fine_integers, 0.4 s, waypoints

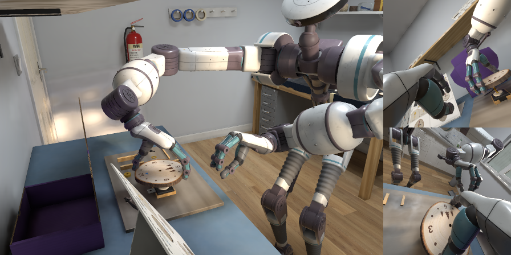R 792 -138 84, 7 2 -100, -56 83 -2, 119, tips 22 -28 144, 30 140 147, 6 141 149. L 702 37 126, 81 -10 -58, -57 8 -82, 31, tips 21 -32 153, 30 -83 155, 6 -84 154. Base. Camera 1281 524 551, -64 -67 -37, -72 70 -2
79246,-13780,8365,-9061,29309,-8,11900,2185,-2762,14431,3042,14002,14716,640,14094,14866,70195,3693,12606,-15459,17687,-9044,3069,2109,-3229,15347,2977,-8304,15459,591,-8374,15409,0,0,0

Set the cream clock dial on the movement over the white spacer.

79022,-13498,8247,-9078,29383,59,11900,2122,513,15228,2964,11540,15394,692,12287,15170,70192,3710,12606,-15457,17686,-9045,3095,2092,-3233,15349,2975,-8339,15412,593,-8380,15467,4,1,-4
